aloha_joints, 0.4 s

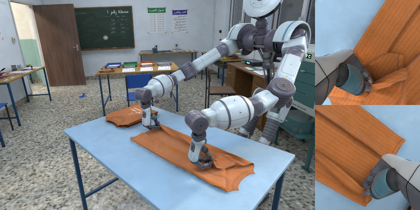R joints 82 13 -57 39 54 -95 5, 805 -173 42, -72 -19 -66, 64 16 -75, 0, tips 21 51 154, 30 67 156, 4 60 153. L joints 79 26 -57 46 60 -95 6, 783 318 45, -74 9 -66, -66 8 75, 0, tips 20 -50 154, 30 -65 156, 4 -61 154. Torso joints 504. Base. Camera 1405 997 666, -43 -83 -34, -88 47 -4
[1.386, 0.462, -0.990, 0.799, 1.039, -1.659, 0.109, 0.00, 0.020, -0.050, 0.154, 0.030, -0.065, 0.156, 0.004, -0.061, 0.154, 1.424, 0.232, -1.000, 0.683, 0.950, -1.658, 0.095, 0.00, 0.021, 0.051, 0.154, 0.030, 0.067, 0.156, 0.004, 0.060, 0.153, 0.504, 0.000, 0.000, 0.000]

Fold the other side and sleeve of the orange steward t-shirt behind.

[1.416, 0.423, -0.994, 0.710, 1.028, -1.643, 0.068, 0.00, 0.027, -0.090, 0.133, 0.029, -0.036, 0.141, 0.007, -0.050, 0.147, 1.424, 0.232, -1.000, 0.682, 0.950, -1.658, 0.095, 0.00, 0.026, 0.092, 0.134, 0.028, 0.037, 0.142, 0.007, 0.049, 0.147, 0.504, 0.000, 0.000, 0.000]
